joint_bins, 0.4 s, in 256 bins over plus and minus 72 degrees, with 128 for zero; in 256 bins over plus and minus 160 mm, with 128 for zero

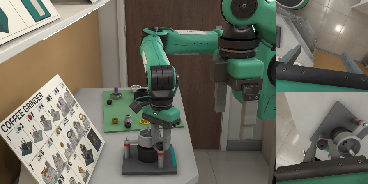R joints 98 -14 -96 73 -81 86 48, 501 232 977, 1 -1 -100, 62 -79 1, 33. L joints 166 80 -137 100 -74 116 -162, 430 559 1201, 0 0 -100, 0 100 0, 110. Torso joints 607. Camera 674 1087 1457, -12 -93 -34, -99 13 -3

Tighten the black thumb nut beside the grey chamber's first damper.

126 128 131 128 125 130 38 76 128 128 128 128 128 128 128 255 128
